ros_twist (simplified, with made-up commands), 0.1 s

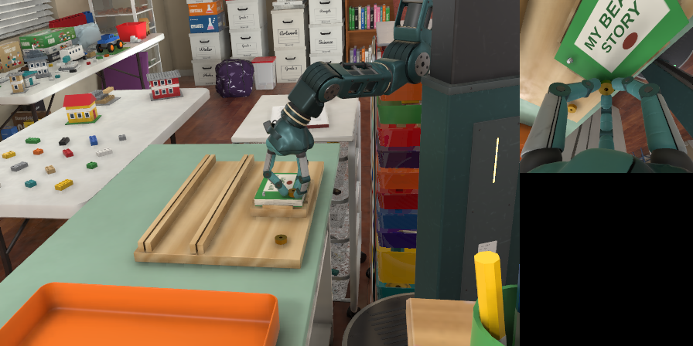R -58 406 842, -1 0 -100, -26 -97 1, 20, tips 0 -19 151, 16 9 152, -15 8 152. Base. Camera -1093 686 1340, 90 -18 -39, -23 -97 -8

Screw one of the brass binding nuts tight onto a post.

twist: {linear: {x: 0.004, y: 0.001, z: 0.004}, angular: {x: -0.03, y: -0.02, z: -2.07}}
gripper: {position: 0.005}
thumb: {thumb_x: 0.000, thumb_y: 0.009, thumb_z: -0.004}
index: {index_x: 0.000, index_y: 0.000, index_z: 0.000}
middle: {middle_x: 0.000, middle_y: 0.000, middle_z: 0.000}
cmd_vel: {linear: {x: 0.000, y: 0.000}, angular: {z: 0.00}}
